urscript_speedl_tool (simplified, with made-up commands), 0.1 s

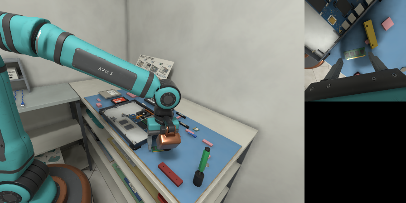R 54 394 420, 0 100 0, 99 0 17, 77. Camera 431, 2 43 90, 100 -5 0

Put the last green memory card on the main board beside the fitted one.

speedl(in_tool([0.007, 0.009, 0.032, 0.00, 0.00, 0.00]), a=5)
rq_move(77)
